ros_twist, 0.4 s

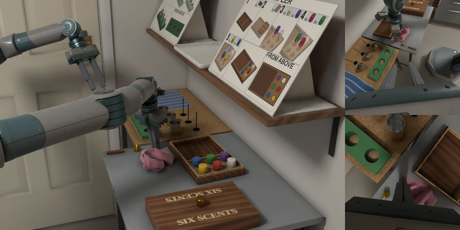R 677 255 15, 15 9 -98, 52 -85 0, 2. L 498 476 211, 29 -50 -82, -86 -50 0, 40. Base. Camera 324 -1124 751, 27 88 -39, 95 -30 -1

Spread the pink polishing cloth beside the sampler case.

right_twist: {linear: {x: -0.012, y: -0.056, z: 0.157}, angular: {x: 0.01, y: -0.14, z: -0.41}}
right_gripper: {position: 0.003}
left_twist: {linear: {x: 0.001, y: 0.000, z: -0.001}, angular: {x: 0.00, y: 0.00, z: 0.00}}
left_gripper: {position: 0.040}
cmd_vel: {linear: {x: 0.000, y: 0.000}, angular: {z: 0.000}}
